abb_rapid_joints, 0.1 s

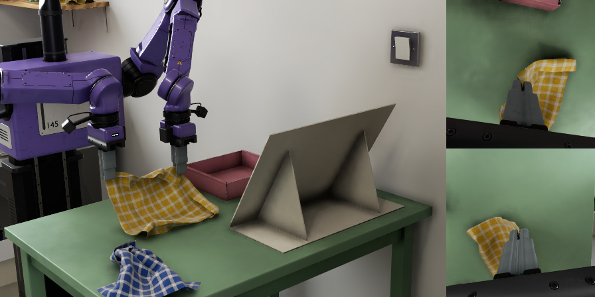R joints 113 31 76 106 -41 -100 12, 449 -65 136, 0 0 -100, -100 -1 0, 2. L joints 148 15 30 110 -19 -61 -30, 461 131 110, 1 0 -100, 100 1 1, 3. Torso joints 663. Base. Camera 1954 -828 685, -77 57 -28, 60 80 -3
T_ROB_R: MoveAbsJ [113.0,31.0,75.9,105.6,-40.5,-100.3,11.6], vmax, fine, tool0;
T_ROB_R: g_MoveTo 2.2;
T_ROB_L: MoveAbsJ [147.8,15.2,29.5,109.9,-19.2,-60.9,-30.2], vmax, fine, tool0;
T_ROB_L: g_MoveTo 2.7;
Set_torso [662.9];
Set_base [0.0,0.0,0.0];

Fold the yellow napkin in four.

T_ROB_R: MoveAbsJ [112.1,32.7,74.2,112.6,-44.8,-96.0,14.5], vmax, fine, tool0;
T_ROB_R: g_MoveTo 0.0;
T_ROB_L: MoveAbsJ [148.5,14.7,28.4,115.7,-22.6,-54.8,-29.1], vmax, fine, tool0;
T_ROB_L: g_MoveTo 0.0;
